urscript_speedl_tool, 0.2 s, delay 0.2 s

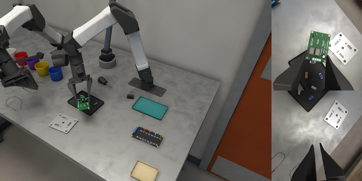R -426 573 677, 32 94 -16, 34 -27 -90, 16. L -224 611 644, 16 85 -50, -97 5 -22, 49. Camera 1549, 0 66 75, 100 -1 0

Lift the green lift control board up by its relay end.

speedl(in_tool([0.202, 0.098, 0.068, 0.01, 0.34, 0.54]), a=5) # right
rq_move(200) # right
speedl(in_tool([-0.127, -0.010, -0.068, -0.18, 0.06, 0.27]), a=5) # left
rq_move(122) # left
